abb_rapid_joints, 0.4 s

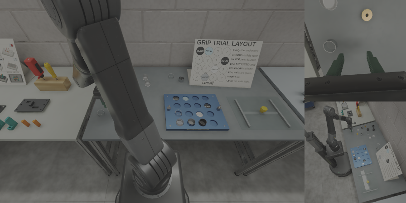R joints -44 29 106 -1 45 45, 383 220 97, 0 -1 -100, 0 -100 1, 52. Torso joints 451. Base. Head 0 49. Camera -91 1 670, 66 0 -75, 0 -100 0
MoveAbsJ [-44.0,29.3,105.8,-0.7,45.2,44.6], vmax, fine, tool0;
g_MoveTo 52.1;
Set_torso [451.5];
Set_base [0.0,0.0,0.0];
Set_head [0.0,48.8];

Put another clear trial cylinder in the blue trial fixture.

MoveAbsJ [-50.2,37.3,97.5,-0.2,45.4,50.6], vmax, fine, tool0;
Set_base [0.0,-0.1,0.0];
Set_head [-0.2,48.7];
